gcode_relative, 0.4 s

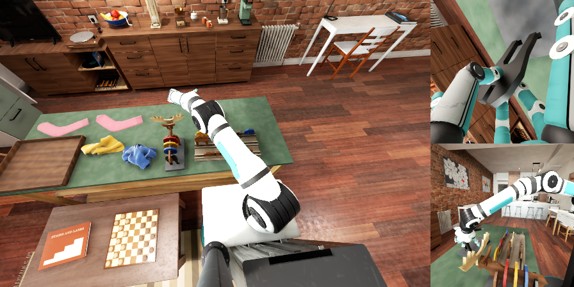R 843 244 128, 51 -38 -77, 18 92 -34, 5, tips 0 -11 146, 100 -33 140, 6 9 146, -6 9 146, -100 -33 140. Camera 42 181 896, 51 -6 -86, -11 -99 0

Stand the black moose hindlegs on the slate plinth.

G91 G1 X-0.5 Y2.5 Z-7.9 A0.0 B0.0 C0.0 S7.3
